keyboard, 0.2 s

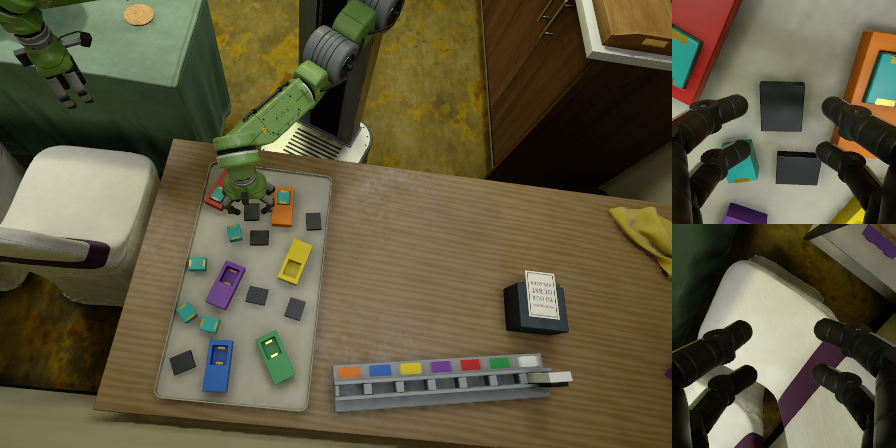R -528 787 627, 0 100 0, 48 0 -88, 42, tips 18 -29 147, 18 29 147, -18 29 147, -18 -29 147. L -127 925 419, 0 100 0, 100 0 8, 50, tips 19 33 147, 18 -33 146, -18 -33 146, -18 33 146. Base. Camera 981, 9 92 37, 100 -10 0

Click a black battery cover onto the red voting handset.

L> a2
